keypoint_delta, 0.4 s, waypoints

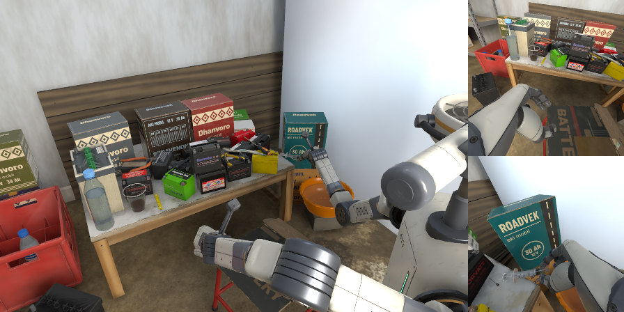R 285 736 1219, -48 66 57, 76 -1 65, 2, tips 12 35 124, 21 58 126, 7 45 63, -10 43 56, -22 42 51. L -49 646 629, 42 76 49, 81 -8 -58, 36, tips 14 -21 124, 24 -72 125, 6 -72 125, -10 -40 66, -22 -39 60. Camera 1107, -2 51 86, 100 3 0

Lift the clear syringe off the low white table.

R486505512504500503497500497t508520493i499480491m500499500r500499500l500500500 L500500500504500497496500503t500500500i500500500m499500500r500500500l500500500
